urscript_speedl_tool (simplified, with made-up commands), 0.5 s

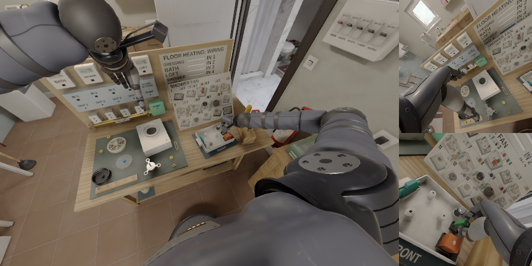R 159 645 532, 4 99 11, -49 -8 87, 5, tips 18 33 124, 16 61 126, 7 45 63, -10 43 56, -22 42 51. L -191 254 348, 0 100 0, 45 0 -89, 96, tips 15 12 123, 21 -106 124, 4 -106 125, -13 -107 122, -28 -104 102. Base. Head -27 53. Camera 714, 0 79 61, 100 0 0

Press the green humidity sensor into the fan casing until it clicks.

right: speedl(in_tool([-0.001, 0.001, -0.001, -0.05, -0.03, 0.09]), a=5)
right: rq_move(255)
right: set_thumb([-0.002, 0.000, 0.001])
right: set_index([0.000, 0.000, 0.000])
right: set_middle([0.000, 0.000, 0.000])
right: set_ring([0.000, 0.000, 0.000])
right: set_little([0.000, 0.000, 0.000])
left: speedl(in_tool([0.000, 0.000, 0.000, 0.00, 0.00, 0.00]), a=5)
left: rq_move(0)
left: set_thumb([0.000, 0.000, 0.000])
left: set_index([0.000, 0.000, 0.000])
left: set_middle([0.000, 0.000, 0.000])
left: set_ring([0.000, 0.000, 0.000])
left: set_little([0.000, 0.000, 0.000])
set_base([0.000, 0.000, 0.000])
set_head([0.00, 0.00])
